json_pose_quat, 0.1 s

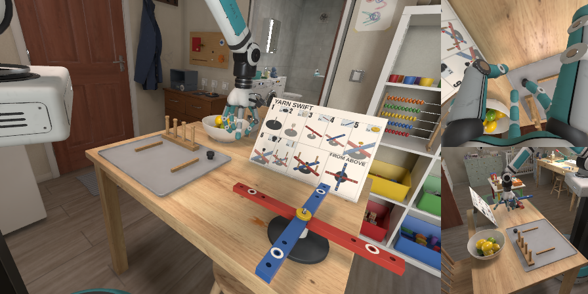R 654 118 926, 1 -1 -100, -57 82 -1, 47, tips 0 -32 146, 113 -37 129, 18 25 147, -18 25 147, -112 -36 129. Base. Camera 197 -474 1175, 50 77 -40, 85 -51 8
{"arm": {"position": [0.654, 0.118, 0.926], "rotation": [0.002, -0.297, 0.955, -0.004], "gripper": 0.047, "thumb": [0.000, -0.032, 0.146], "index": [0.113, -0.037, 0.129], "middle": [0.018, 0.025, 0.147], "ring": [-0.018, 0.025, 0.147], "little": [-0.112, -0.036, 0.129]}, "base": [0.000, 0.000, 0.000]}

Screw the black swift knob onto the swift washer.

{"arm": {"position": [0.652, 0.125, 0.926], "rotation": [0.001, -0.280, 0.960, -0.004], "gripper": 0.046, "index": [0.112, -0.037, 0.129], "middle": [0.017, 0.025, 0.147], "ring": [-0.017, 0.024, 0.147], "little": [-0.113, -0.036, 0.129]}}
